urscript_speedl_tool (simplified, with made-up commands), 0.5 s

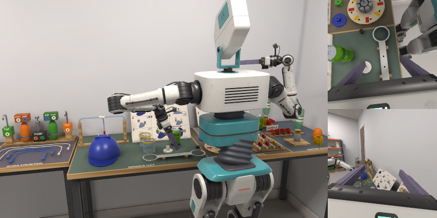R 462 140 1611, -94 7 34, 35 7 93, 128. L 51 598 1464, 37 92 9, 22 1 -98, 128. Base. Camera 693, 0 26 97, 100 1 0

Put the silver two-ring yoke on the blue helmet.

right: speedl(in_tool([0.000, 0.000, 0.000, 0.00, 0.00, 0.00]), a=5)
right: rq_move(0)
left: speedl(in_tool([-0.005, 0.016, 0.008, -0.03, -0.01, 0.03]), a=5)
left: rq_move(0)
set_base([0.000, 0.000, 0.000])
